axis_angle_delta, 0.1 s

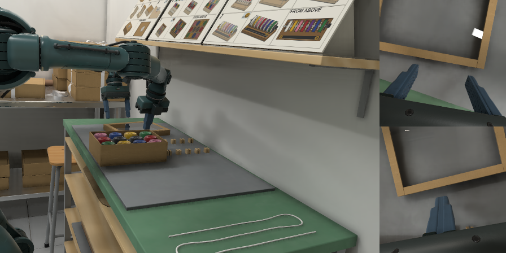R 573 -7 61, 1 35 -94, 100 -1 0, 0. L 564 212 59, 0 -34 -94, -100 3 -1, 80. Base. Camera -95 -1114 369, 60 77 -22, 79 -60 9

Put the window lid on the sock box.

right position: 0.0 0.0 0.0; gripper: 0.0
left position: 0.2 0.3 -0.1; rotation: -0.11 0.44 0.89 2.1
